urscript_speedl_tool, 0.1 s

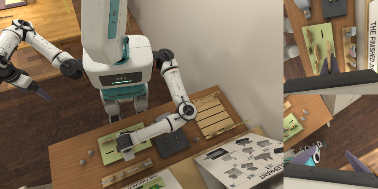R -520 688 336, 0 100 0, -94 0 34, 128. L -60 891 90, -3 100 -1, 37 0 -93, 5. Base. Camera 1008, 2 90 44, 100 -3 0

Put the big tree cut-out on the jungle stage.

speedl(in_tool([0.000, 0.000, 0.000, 0.00, 0.00, 0.00]), a=5) # right
rq_move(0) # right
speedl(in_tool([-0.012, 0.004, 0.017, -0.01, 0.08, 0.00]), a=5) # left
rq_move(255) # left
set_base([0.000, 0.000, 0.00])
